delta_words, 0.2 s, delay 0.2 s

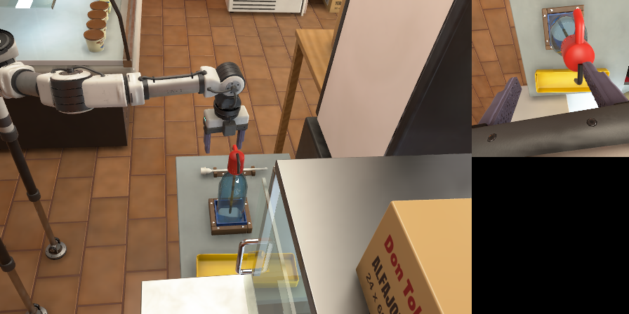R 36 852 890, -1 100 -1, 96 1 27, 80. Camera 1196, 6 71 71, 100 -8 0

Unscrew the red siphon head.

R right 44 up 1 away 18 cw 33
